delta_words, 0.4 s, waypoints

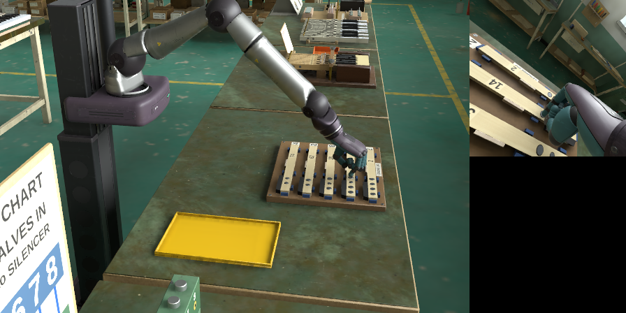R 332 756 1501, 0 100 0, 98 0 -18, 0, tips 21 44 80, 17 48 124, 6 43 75, -10 40 66, -22 39 59. Base. Camera 1621, 0 42 91, 100 0 0

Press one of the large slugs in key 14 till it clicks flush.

R left 9 down 21 away 3 tipaway 0t501501500i499503502m500500500r500500500l500500500 B500500500
